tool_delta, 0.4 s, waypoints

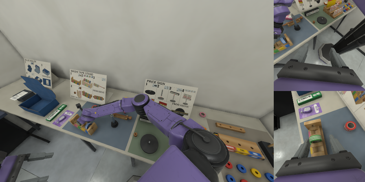R -415 642 392, -60 74 31, 45 0 89, 67. L -366 485 76, 71 64 29, 38 0 -93, 72. Base. Head -38 42. Camera 1539, 0 67 74, 100 0 0

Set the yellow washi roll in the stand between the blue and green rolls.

R480614449483502518505 L500500500500499501500 B500500500 E500500
